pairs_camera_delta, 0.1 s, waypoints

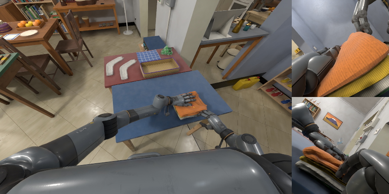R 356 145 631, -24 5 97, -23 -97 -1, 38, tips 17 20 124, 26 74 125, 6 74 124, -15 74 121. L 271 63 737, 48 38 79, -83 48 28, 28, tips 58 -103 74, 33 -143 96, 6 -153 102, -22 -145 97. Camera 649, 0 -57 -82

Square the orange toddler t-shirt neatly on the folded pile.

R: position x=+2 y=-2 z=-3 grip=+1 thumb thumb_x=+0 thumb_y=+1 thumb_z=+0 index index_x=+0 index_y=+0 index_z=+0 middle middle_x=+0 middle_y=+0 middle_z=+0 ring ring_x=+0 ring_y=+0 ring_z=+0 | L: position x=+1 y=+0 z=+1 rotation rx=-0.3 ry=-0.5 rz=+0.2 grip=+1 thumb thumb_x=+1 thumb_y=+0 thumb_z=+0 index index_x=-1 index_y=+0 index_z=+0 middle middle_x=+0 middle_y=+0 middle_z=+1 ring ring_x=+0 ring_y=+1 ring_z=+1
